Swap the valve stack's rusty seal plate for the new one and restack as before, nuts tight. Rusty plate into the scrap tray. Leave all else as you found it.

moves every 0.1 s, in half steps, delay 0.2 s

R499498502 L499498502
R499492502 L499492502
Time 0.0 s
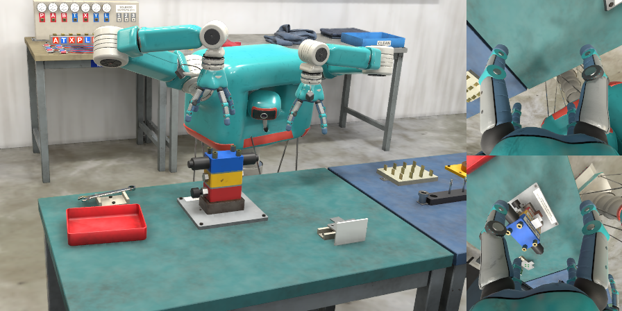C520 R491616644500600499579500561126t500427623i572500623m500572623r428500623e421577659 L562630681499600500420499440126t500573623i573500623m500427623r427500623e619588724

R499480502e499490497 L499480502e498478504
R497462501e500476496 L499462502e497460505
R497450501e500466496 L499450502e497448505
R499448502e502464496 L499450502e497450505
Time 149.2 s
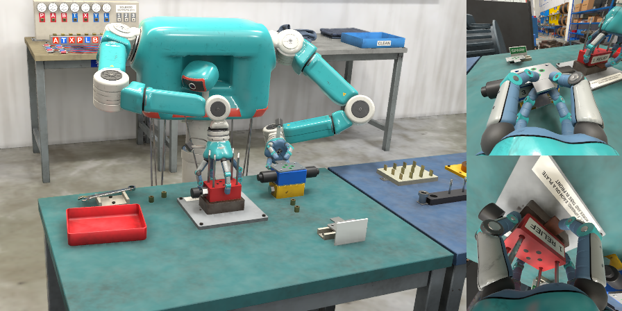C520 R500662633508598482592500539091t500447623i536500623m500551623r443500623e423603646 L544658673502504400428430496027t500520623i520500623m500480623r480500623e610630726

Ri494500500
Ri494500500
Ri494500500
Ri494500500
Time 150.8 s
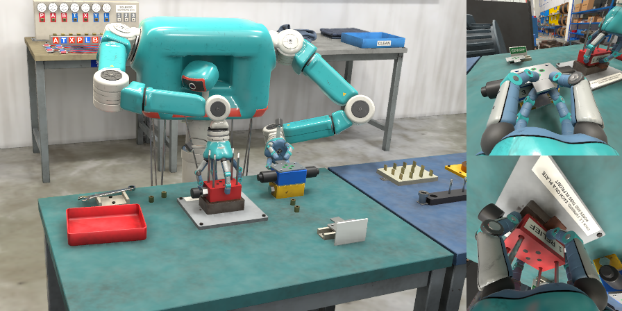C520 R500663633508598482592500539087t500450623i513500623m500550623r444500623e423603646 L544658673503504400428430496027t500520623i520500623m500480623r480500623e610630726

Ri460500459
hold
Ri461500460
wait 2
R499486502
R499476502
R500468500
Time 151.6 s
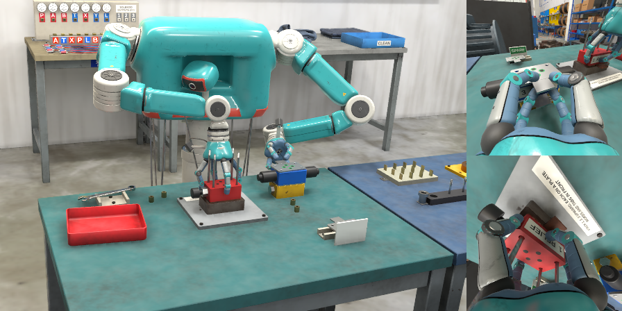C520 R500662633508598482592500539084t500452623i511500622m500549623r447500623e423603646 L544658673502504400428430496027t500520623i520500623m500480623r480500623e610630726

R501464503 L499496506
R501448503 L499496522e501502503
R499434502 L495496535
R500422500 L472496518503502499500
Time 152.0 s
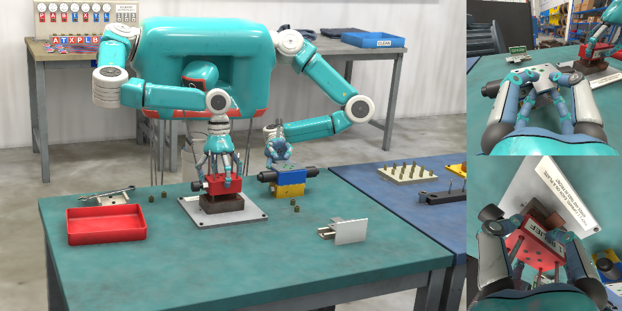C520 R500655633508598482592500539084t500452623i511500622m500549623r447500623e423599645 L544658675502504400428430495027t500520623i520500623m500480623r480500623e610630726

R501416503 L448496489504502500500
R500412500i461500461 L427496459506502501500
R499412502 L415498442506500501500e429534440
R496414500 L410498438506502501500e422530436
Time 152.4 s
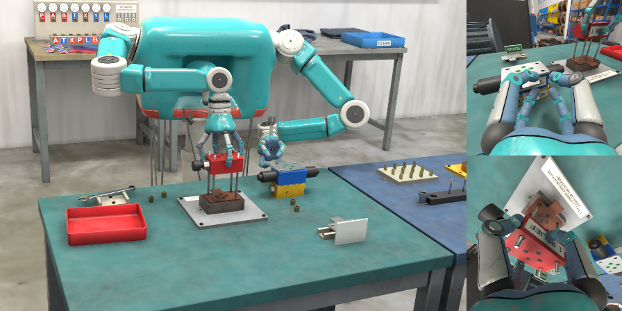C520 R500639633508598482592500539084t500452623i511500622m500549623r447500623e423591644 L534658673501507400428430494027t500520623i520500623m500480623r480500623e603636722

R486420496 L408498437506502501500e421524443
R457448484 L409500439506502501500e419520451
R427476472 L411504440506502501500e419514455
R406494464 L415520446509502500500
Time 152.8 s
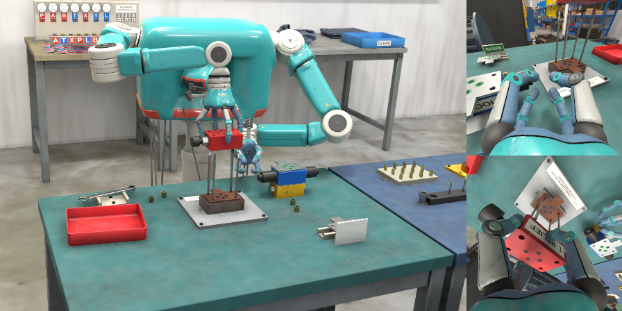C520 R496624631508598482592500539084t500452623i511500622m500549623r447500623e419583643 L515658659501512401429430491027t500520623i520500623m500480623r480500623e586642710

R404494464i461501462m501446476r555501480 L425532453511502501500
R408494465 L443536466513500502500
R409494468 L459530479511500501500
R412494467 L478516490507500499500
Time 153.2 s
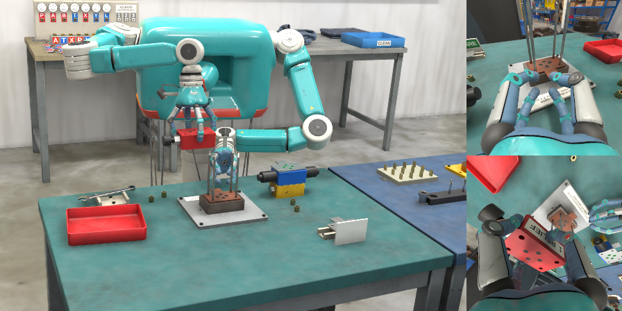C520 R476624623508598482592500539084t500452623i511500622m500549623r447500623e401583644 L499665648500519402430430486027t500520623i520500623m500480623r480500623e570645704

R417494470499500502500
R436494476
R454494485
R475494493i462501463m501446476r555501480
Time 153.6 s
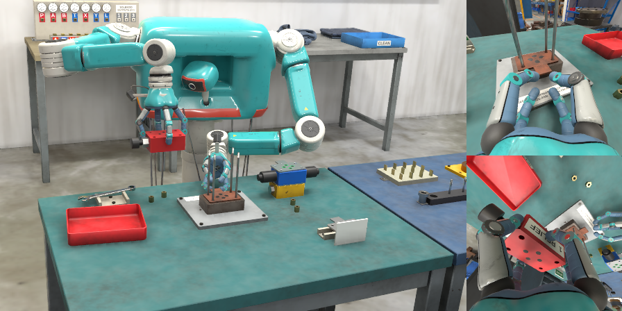C520 R459624616507598482592500539084t500452623i511500622m500549623r447500623e387583648 L496668647500523403429431484027t500520623i520500623m500480623r480500623e567645704

hold
hold
hold
L498498504
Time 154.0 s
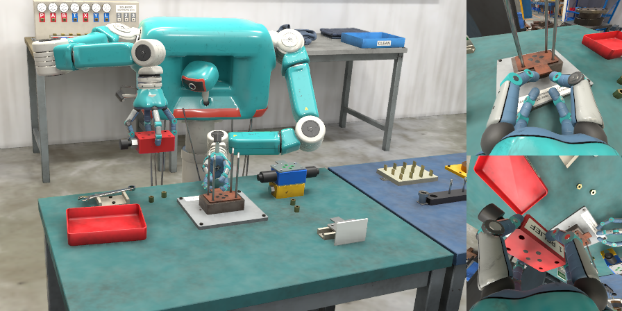C520 R456624614507598482592500539084t500452623i511500622m500549623r447500623e384583649 L496667647500523403429431484027t500520623i520500623m500480623r480500623e567645704

Ri462501464m501446476r555501480 L498498499
Ri462501464m501446476r555501480 L501500485
Ri462501464m501446476r555501480 L501502470
Ri462501464m501446476r555501480 L500502467
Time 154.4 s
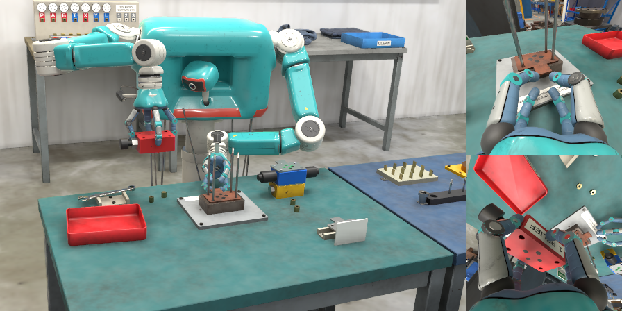C520 R456624614507598482592500539084t500452623i511500622m500549623r447500623e384583649 L496668646500523403429431484027t500520623i520500623m500480623r480500623e567645703

Ri462501464m501446476r555501480 L499498473
Ri462501464m501446476r555501480 L500498478
Ri462501464m502446476r555501480 L500498480
Ri462501464m502446476r555501480 L502498487
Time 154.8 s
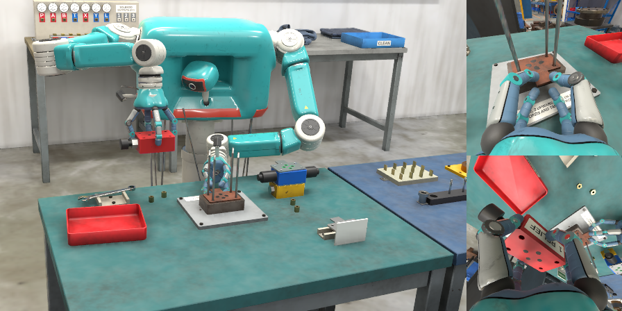C520 R456624614507598482592500539084t500452623i511500622m500549623r447500623e384583649 L496668639500523403429431484027t500520623i520500623m500480623r480500623e566643701

Ri462501464m502446476r555502480
Ri462501465m502446476r555502480 L500496500
Ri462501465m502446476r555502480 Lt500496500i495500500m500503500r504500500
Ri462501465m502446476r555502480 Lt500495500m500504500
Ri462501465m502446476r555502480 Lt500495500i494500500r505500500
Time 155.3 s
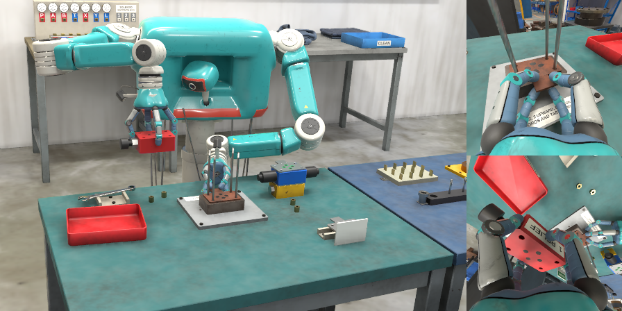C520 R456624614507598482592500539084t500452623i511500622m500549623r447500623e384583649 L496669637500523403429431484025t500519623i519500623m500481623r481500623e566643701

Ri462501465m502446476r555502480 Lt500495500i494500500m500504501r505500500
Ri462501465m502446476r555502480 Lt500495500i494500500m500504501r505500500
Ri462501465m502446476r555502480 Lt500495500i494500500m500504501r505500500
Ri462501465m502446476r555502480 Lt500500499i499500499m500505500r505500500
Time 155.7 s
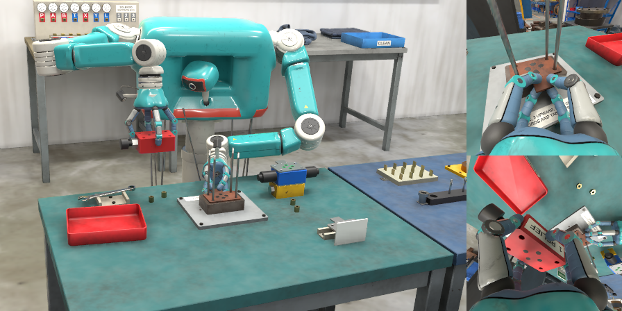C520 R456624614507598482592500539084t500452623i511500622m500549623r447500623e384583649 L496668637500523403429431484014t500513624i513500624m500486623r486500623e566643701

Ri462501465m502446476r555502480 Lt500501499m500505500r505500500
Ri462501465m502446476r555502480 Lm500506500r505500500
Ri462501466m502446476r555502480 Lm500501500r506500500
Ri462501466m502446476r555502480 Lt500492496i488500494m500509494r510500494
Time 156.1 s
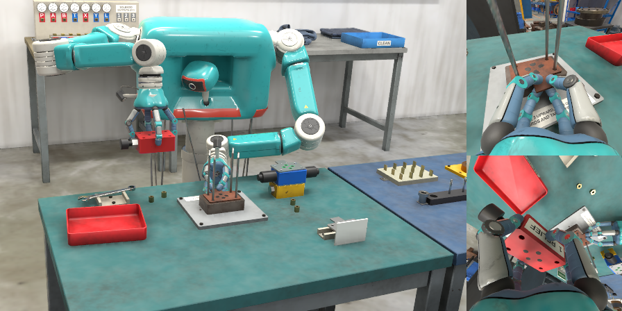C520 R456624614507598482592500539084t500452623i511500622m500549623r447500623e384583649 L496668637500523403429431484009t500513623i513500624m500491624r491500624e566643701

Ri462501466m502446476r555502480 Lt500479487i470500479m500526479r527500478
Ri462501465m502446476r555502480 Lt500470477i459500461m500538461r537500459
Ri462502465m502446476r555502480 Lt500477483i463500467m500534469r534500467
Ri462502466m502446476r555502480 Lt500479485i465500469m500532471r533500469
Ri462502466m502446476r555502480 Lt500477482i462500464m500535466r535500464
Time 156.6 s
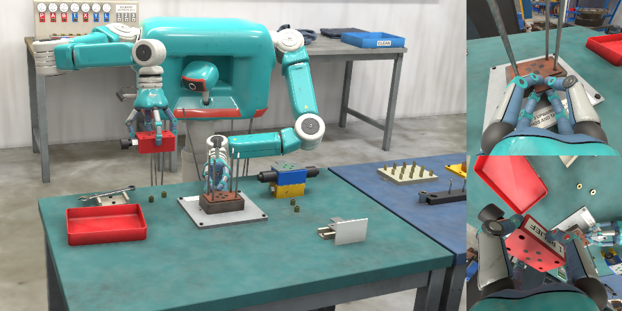C520 R456624614507598482592500539084t500451623i511500622m500549623r447500623e384583649 L497668637500522402429431484003t500509621i511500623m500493622r493500623e566643701

Ri462502466m502446476r555502480 Lt500474478i460500458m500537460r537500458
Ri462502466m502446476r555502480 Lt500473477i459500456m500538458r538500456
Ri462502466m502446476r554502480
Ri462502466m503446476r554502480 Le501494494
Ri462502466m503446476r554502480 Le500472471
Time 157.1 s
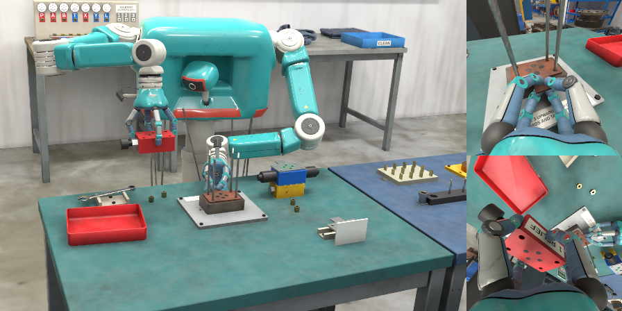C520 R456624614507598482592500539084t500451623i511500622m500549623r447500623e384583649 L497668637501521402429431485002t500509621i511500623m500493622r494500622e566643701

Ri462502466m503446476r554502480 L501502503e494450451
Ri462502466m503446476r554502480 Le488436441
Ri462502466m503446476r554502480 L503500504e481434442
Ri462502466m503446476r554502480e497494501 L504500502e476434449
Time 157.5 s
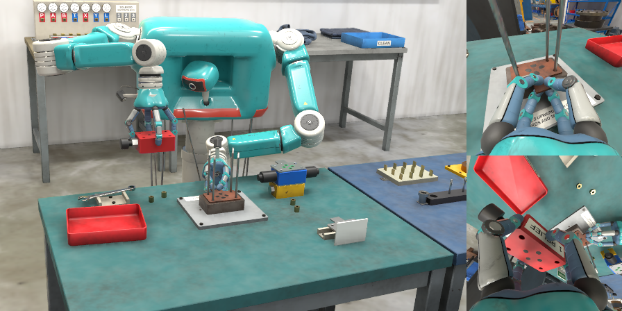C520 R456624614507598482592500539084t500451623i511500622m500549623r447500623e384583649 L496668637500521402429431485002t500509621i511500623m500493622r494500622e565634692

Ri462502466m503446476r554502480 Le469434454
Ri462502466m503446476r554502480 L504500500e462432458
Ri462502466m503446476r554502480 L506500501503500499500e458432462
Ri462502466m503446476r554502480 L507500499e454434467
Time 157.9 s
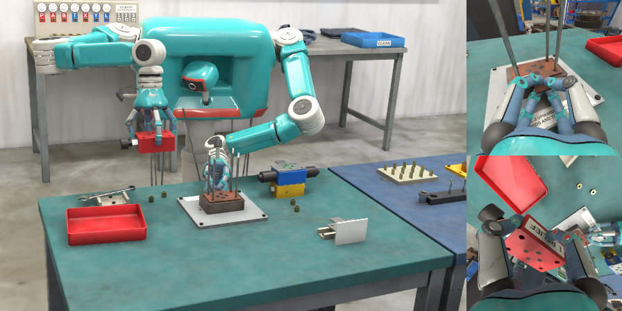C520 R456624614507598482592500539084t500451623i511500622m500549623r447500623e384582649 L496668637499521402430431485002t500509621i510500623m500493622r493500622e558620682

Ri462502466m503446476r554502481 L507500499503498499500e448436473
Rt500539487i462502466m503446475r554502480 L508498497e443438480
Ri462502467m503446476r554502481 L508496497498498499500t501474478m501538458r538500455e449448487
Ri462502467m503446476r554502481 L508488497487498498500e462476495
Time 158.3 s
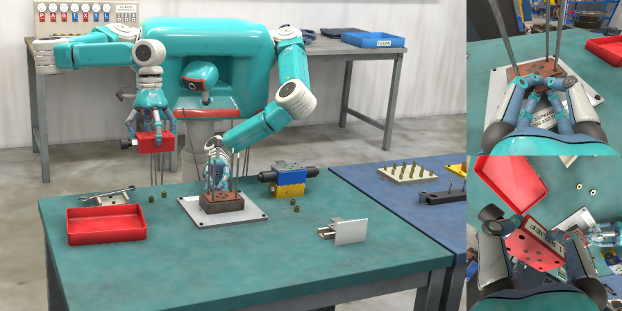C520 R456624614507598482592500539084t500451623i511500622m500549623r447500623e384582649 L495668638499521402429431485002t500509621i510500622m500493622r493500622e547607676

Ri462502467m503446476r554502481 L508480497480498500500e479498501
Ri462502466m503446476r554503481 L508472497478500500500
Ri462502466m503446476r554503481 L508462497480500500500
Rt500539488i462502466m503446476r554503481 L508442497t501474479i460500456m501538459r538500457
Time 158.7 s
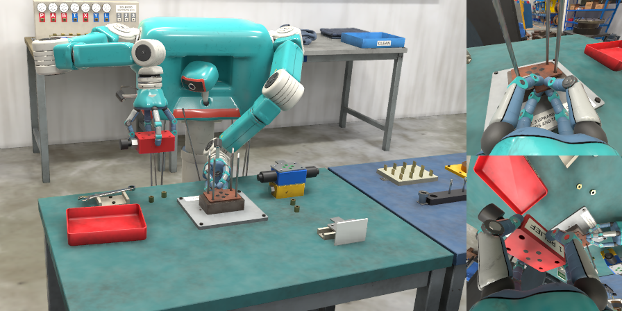C520 R456624614507598482592500539084t500452623i511500623m500549623r447500623e384582649 L495666638499512401430429492002t500509621i509500622m500493622r494500622e541605676

Ri462502466m503446476r553503481 L509424495t501474479m501538459
Ri462502466m503446476r553503481 L509412495t501474479m501538459
Ri462502466m503446476r553503481 L508406497t501474479m501538459
Ri462502466m503446476r553503481 L509404495t501474479m501538459
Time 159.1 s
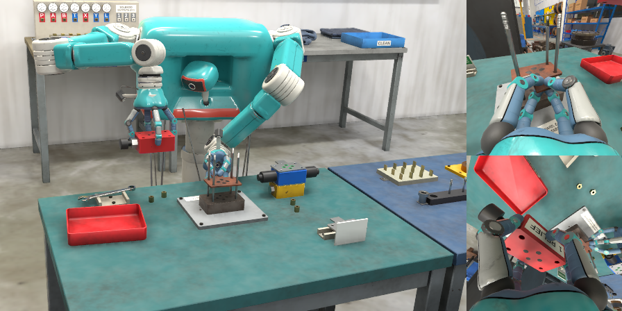C520 R456624614507598482592500539084t500452623i511500623m500549623r447500623e384582649 L495654638499506400430429496002t500509621i509500622m500493622r494500622e542595674

Ri462502466m503446476r553503481 L509404495498498499500m501538458
Ri462502466m503446475r553503481 L510408494502496501500t501474479m501538458
Ri462502466m503446475r553503481 L515416487510498502500t501474479m501538458
Ri462502466m503446475r553503481 L517430482524500509500m502537459
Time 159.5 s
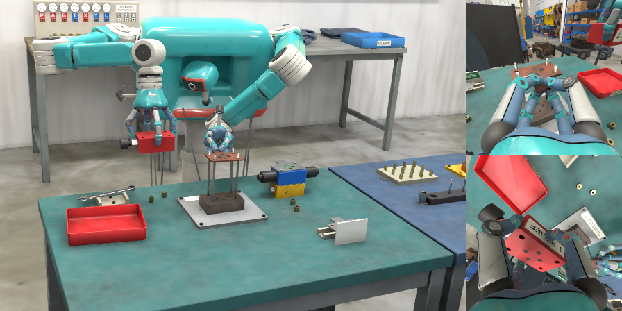C520 R456624614507598482592500539084t500452623i511500623m500549623r447500623e384582649 L495635638499507400430429496002t500509621i509500622m500493622r494500622e547580673

Ri462502466m503446475r553503481 L521440479535500514500t501476481i461499459m502536462r537499460
Ri462502466m503446475r553503481 L526446477539498516500t501474479i460499455m502538458r538499456
Ri462502466m503446475r553503481 L537452478538502513500t501474479m502538458r538499456
Ri462502466m503446475r553503481 L555460477534510507500t501474479i460499455m502538458r538499456
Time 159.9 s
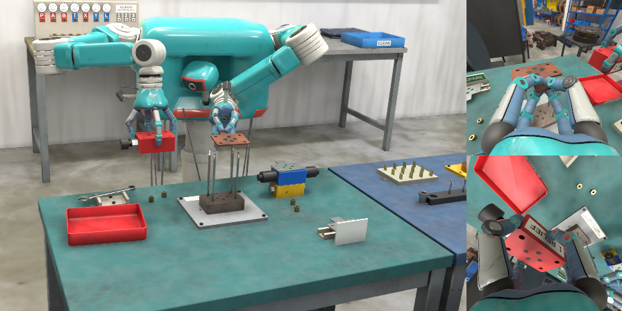C520 R456624614507598482592500539084t500452623i511500623m500549623r447500623e384582649 L500622633499526404436426481002t500509621i509500622m500493622r494500622e562565675

Ri462502466m503446475r553503481 L577470481528518502500t501475479i460499455m502538458r538499456
Ri462502466m503446475r553503481 L596476484525524499500t501475479i460499455m502538458r538499456
Ri462502466m503446475r553503481 L608482487523526498500t501475479m502538458r538499456
Ri462502466m503446475r553503481 L612482487521526499500t501475479m502538458r538499456
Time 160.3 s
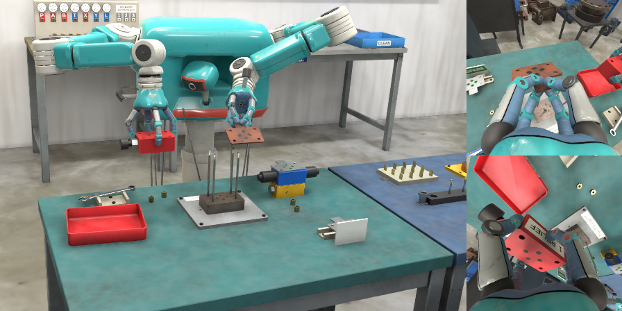C520 R456624614507598482592500539084t500452623i511500623m500549623r447500623e384582649 L513615628489548413436429469002t500509621i509500622m500493622r494500622e586555687

Ri462502466m503446475r553503481 L611484486520528500500t501475479m502538458r538499456
Ri462502466m503446475r553503481 L603486487519528502500t501475480i460499454m502538458r538499456e545450579
Ri462502466m503446475r553503481 L594486489514526502500t501475480i460499454m502538458r538499456e508434559
Ri462502466m503446475r553503481 L565484493508518502500t501475480i460499454m502538458r538499456e484440534
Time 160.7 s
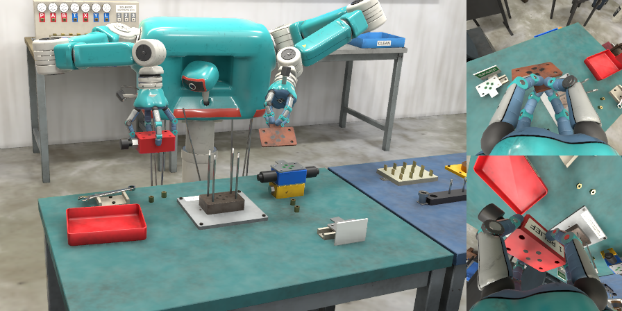C520 R456624614507598482592500539084t500452623i511500623m500549623r447500623e384582649 L537613625473561425429435473002t500509621i509500622m500493622r494500622e603546706

Ri462502466m503446475r552503481 L539488496504510502500t501475480i460499454m502538458r538499456e477458516
Ri462502466m503446475r552503481 L523492498502506501500t501475480i460499454m502538458r538499456e474468503
Ri462502466m504446475r552503482 L521494499502506501500t501475480i460499454m502538458r538499456e470468497
Ri462502466m504446475r552503482 L520492500502506501500t501475480i460499454m502538458r538499456e467468495
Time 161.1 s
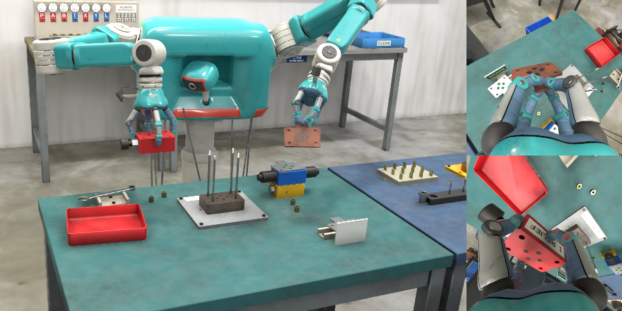C520 R456625614507598482592500539084t500452623i511500623m500549623r447500623e384582649 L549612623463564433427435477002t500509621i509500622m500493622r494500622e599536711

Ri462502466m504446475r552503482 L521490499t501475481i460499454m502538458r538499457e477480498
Ri462502466m504446475r552503482 L520488496499504502500t501475481i460499454m502538458r538499457e496496503
Ri462502466m504446475r552503482 L522494500502506501500t501475480i460499453m502538457r538499456e510506502
Ri462502466m504446475r552503482 L524498500503506499500t501475480i460499453m502538457r538499456e510508502
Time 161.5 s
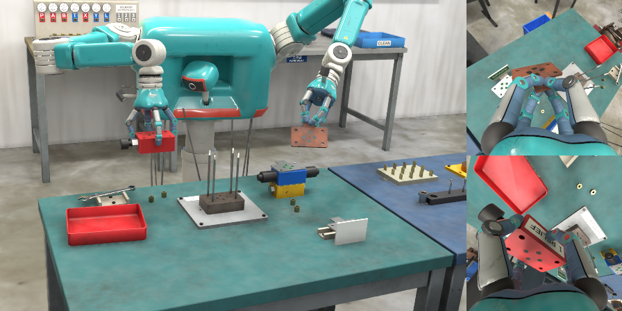C520 R456624614507598482592500539084t500452623i511500623m500549623r447500623e384582649 L553611622460565435427435479002t500509621i509500622m500493622r494500622e594531711

Ri462502466m504445475r552503482 L522496500503504499500t501475480i460499453m502538457r538499456e506504501
Ri462502466m504445475r552503482 L537494497504508502500t501475480i460499453m502538457r538499456e511510501
Ri462502466m504445475r552503482 L569492490506516505500t501475480i460499453m502538458r538499457e526526501
Ri462502466m504445474r552503482 L587494488508522506500t501475480i460499453m502538458r538499457e535542497
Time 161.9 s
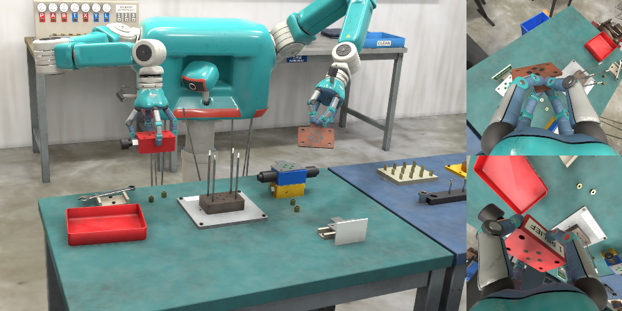C520 R456624614507598482592500539084t500452623i511500623m500549623r447500623e384582649 L558611621457567439426435481002t500509621i509500622m500493622r494500622e596532711

Ri462502466m504445474r552503482 L578496490508524506500t501475481i460499453m502538458r538499457e533548491
Ri462502466m504445474r552503482 L549496494505520504500t501475481i460499453m502538458r538499457e523540489
Ri462502466m504445474r552503482 L522496501501512503500t501475481i460499453m502538458r538499457
Ri462502466m504445474r552503482 Lt501475481i460499453m502538458r538499457
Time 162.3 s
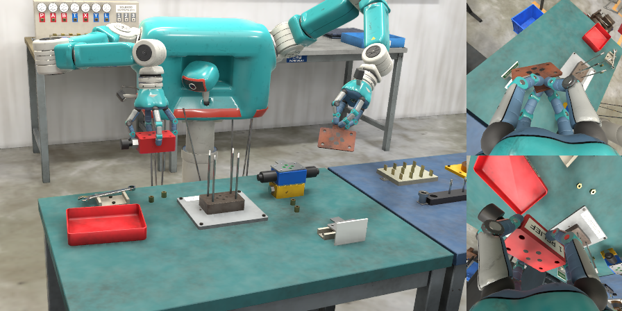C520 R456624614507598482592500539083t500452623i511500623m500549623r447500623e384582649 L575611619446568450426433488002t500509621i509500622m500493622r494500622e603541710

Ri462502466m504445474r552503482 L498494504500500500500t501475481i460499453m502538458r538499457
Ri462502466m504445474r552503482 Lt501475481i460499453m502538458r538499457
Rt500538488i462502466m504445474r552503482 Lt501475481i460499453m502538458r538499457
Ri462503466m504445474r551503482 Lt501475480i460499452m502538457r538499456
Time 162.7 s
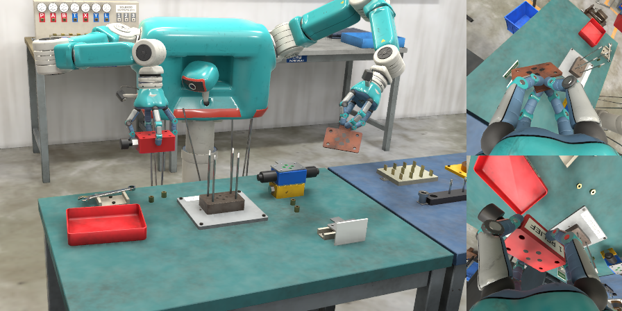C520 R456624614507598482592500539083t500452623i511500623m500549623r447500623e384582649 L576611619444568453426433490002t500509621i509500622m500493622r494500622e603542709

Ri462503466m504445474r551503482 Lt501475480i460499452m502538457r538499457
Ri462503466m504445474r551503482 L498492504t501475480i459499452m502538457r538499457
Ri462503466m504445474r551503482 Lt501475481i459499452m502538458r538499457
Ri462503466m504445474r551504482 Lt501475481i459499452m502538458r538499457
Ri462503466m504445474r551504482 L500496504t501476480i460499452m502538457r538499457
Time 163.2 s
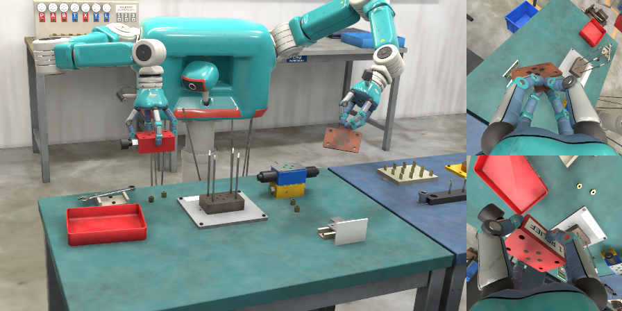C520 R456624614507598482592500539084t500452623i511500623m500549623r447500623e384582649 L576610619444568453426433490002t500509621i509500622m500493622r494500622e603541710

Ri462503466m504445474r551504482 Lt501476480i460499452m502538457r538499457
Ri462503466m504445474r551504482 Lt501476481i460499452m502538457r538499457
Ri462503466m504445474r551504482 Lt501476481i460499452m502538457r537499457 B500500496
Ri462503466m504445474r551504482 Lt501476481i460499452m502538457r537499457 B500500488
Ri462503467m504445474r551504483 Lt501476481i460499452m502538457r537499457 B500500477
Ri462503467m504445474r551504483 L496494503t501476481i460499452m502538457r537499457 B500499466
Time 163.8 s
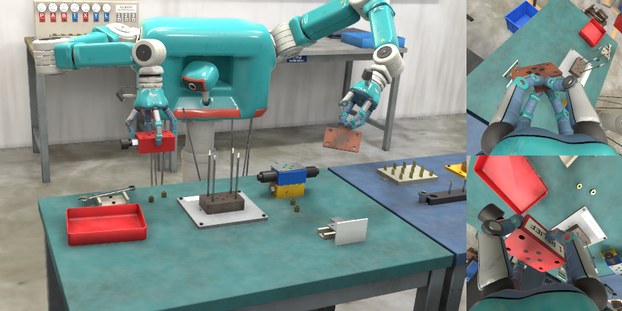C520 R455624614507598482592500538084t500452623i511500623m500549623r447500623e383582650 L575610619444568453426433490002t500509621i509500622m500493622r494500622e603541708

R496492505i462503467m504445474r551504483 Lt501476481i460499452m502538457r537499457 B500498458
R496494503i462503467m504445474r551504483 L497496501t501476481i460499452m502538457r537499457 B500497450
Ri462503467m504445474r551504483 Lt501476481i460499452m502538457r537499457 B500495443
Ri462503467m504445474r551504483 Lt501476481i460499452m502538457r537499457 B500493437
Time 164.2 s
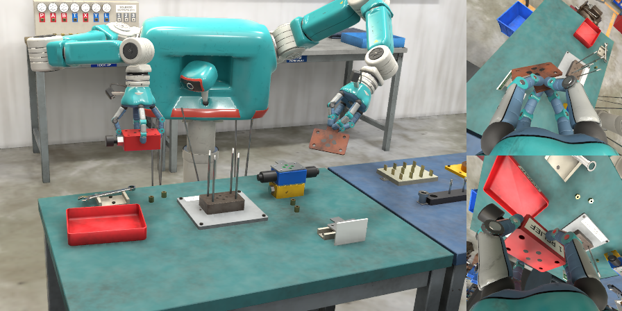C520 R443624618505598481596500529084t500452623i511500623m500549623r447500623e374582663 L563610610439568459426433498002t500509621i509500622m500493622r494500622e598541694

Ri462503467m504445474r551504483 Lt501476482i460499452m502538458r537499458 B500491433
R499494502i462503467m504445474r551504483 L499496502t501476482i460499452m502538458r537499458 B500488429
Rt500538489i462503467m504445474r551504483 Lt501476481i460499451m502538457r537499457 B501486424
R499494502i462503467m504445474r551504483 L497496501t501476481i459499451m502538457r537499457 B502483420
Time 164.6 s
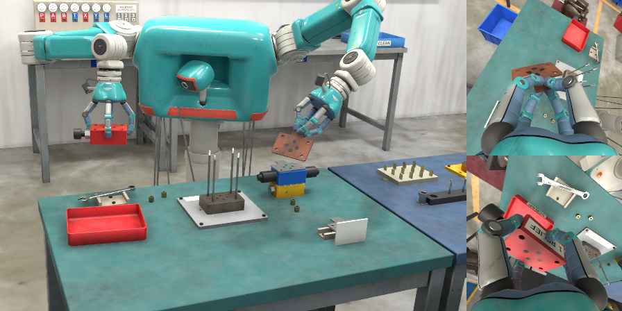C520 R421624628501598481600500510084t500452623i511500623m500549623r447500623e362582685 L537610597433568471427433512002t500509621i509500622m500493622r494500622e588541672

R497494501i462503467m504445474r551504483 Lt501476481i460499451m502538457r537499457 B503480421
Ri462503467m504445474r550504483 Lt501476481i460499452m502538457r537499457 B503478424
Ri462503467m504445474r550504483 Lt501476481i460499452m502538457r537499457 B503474430
Ri462503467m504445474r550504483 Lt501476482i460499452m502538457r537499458 B503471435
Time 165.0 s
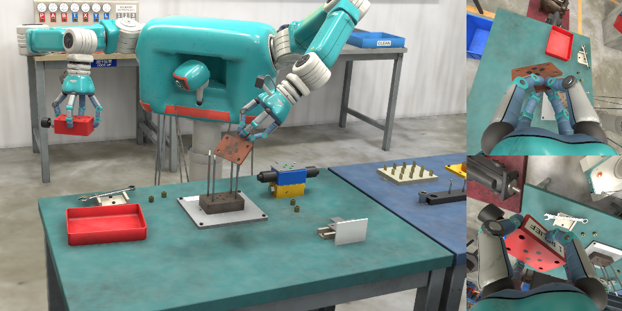C520 R396624646497598481599500484084t500451623i511500623m500548623r447500623e353582717 L500610586428568489432433531002t500509621i509500622m500493622r494500622e568541646

Ri462503467m504445474r550504483 Lt501476482i460499452m502538457r537499458 B502468438
Ri462503467m504445474r550504483 Lt501476482i459499451m502538457r537499458 B502466443
Ri462503466m505445473r550504483 Lt501476482i460499451m502538457r537499458 B502463449
Ri462503466m505445473r550504483 L502496501t501476482i460499452m502538457r537499458 B502461457
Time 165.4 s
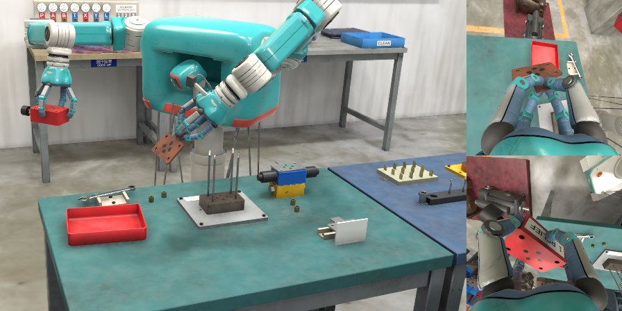C520 R378624665493598482593500463083t500452623i511500623m500549623r447500623e351582743 L466610584427568505441433545002t500509621i509500622m500493622r494500622e546541627

Ri462503466m505445473r550504483 Lt501476482i460499452m502538457r537499458 B501458471
R503494499i462503466m505445474r550504483 Lt501476482i460499452m502538457r537499458 B500456480
Ri462503466m505445474r550504483 L510494502t501476482i460499451m502538457r537499458 B499455482
Ri462503467m505445474r550504484 Lt501476482i459499451m503538457r537499458 B499453486
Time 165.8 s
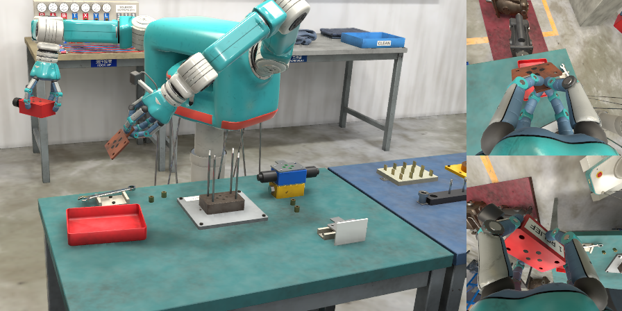C520 R367625680490598484586500449083t500451623i511500623m500548623r447500623e353582759 L442611586429568517448433553002t500509621i509500622m500493622r494500622e530541618

Ri462503466m505445473r550504483 Lt501476482i460499451m503538457r537499458 B498453492
R502494501i462503466m505445473r550504483 Lt501476482i460499452m503538457r537499458
Ri462503467m505445474r550504484 Lt501476482i460499452m503538457r537498458
Ri462503466m505445474r550504483 Lt501476482i460499451m503538457r537498458
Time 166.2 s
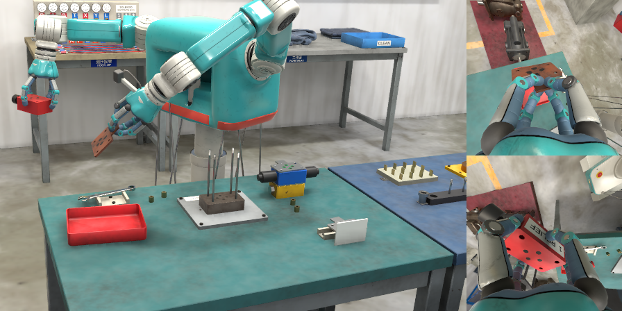C520 R365625683490598484584500446083t500451623i511500623m500548623r447500623e353582762 L437610587430568519450433555002t500509621i509500622m500493622r494500622e528541616

Ri462503466m505445474r550504483 Lt501477482i459499451m503538457r537498458
Ri462503467m505445474r550504484 Lt501477482i460499451m503538457r537498458
Ri462503467m505445474r550504484 Lt501477482i460499451m503538457r537498458
Ri462503467m505445474r550504484 L504496502t501477482i460499452m503538457r537498458
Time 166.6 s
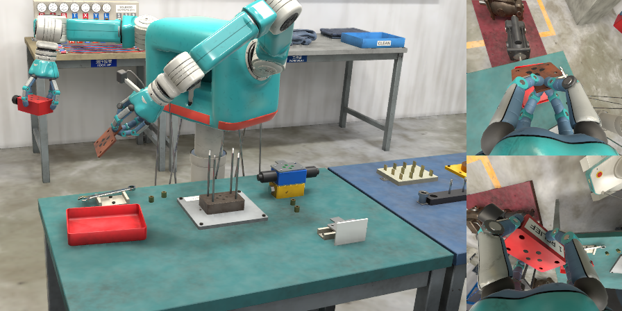C520 R365624683489598484584500446083t500451623i511500623m500548623r447500623e353582762 L437610587429568519450433555002t500509621i509500622m500493622r494500622e527541616

Ri462503467m505445474r550504484 Lt501477482i460499451m503538457r537498458
Ri462503467m505445474r550504484 Lt501477482i460499451m503538457r537498458
Ri462503467m505445474r550504484 Lt501477482i460499451m503538457r537498458
Ri462503467m505445474r550504484 L505508504t501477482i460499451m503538457r537498458 B500500500
